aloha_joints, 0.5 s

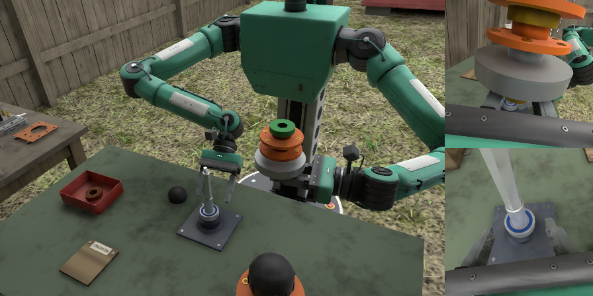R joints 81 23 -100 110 24 -75 -89, 634 6 87, 77 14 -62, 17 -98 -1, 74. L joints 45 51 -41 94 144 -52 105, 637 188 240, 18 -98 0, -98 -18 -1, 35. Torso joints 548. Base. Camera 1201 391 715, -70 -43 -57, -50 87 -4
[0.789, 0.883, -0.714, 1.645, 2.516, -0.905, 1.831, 0.32, 1.409, 0.403, -1.740, 1.917, 0.425, -1.307, -1.554, 0.67, 0.548, 0.000, 0.000, 0.000]

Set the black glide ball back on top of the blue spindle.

[0.804, 0.857, -0.731, 1.648, 2.494, -0.880, 1.846, 0.00, 1.465, 0.503, -1.666, 1.964, 0.806, -1.351, -1.673, 0.67, 0.549, 0.000, 0.000, 0.000]
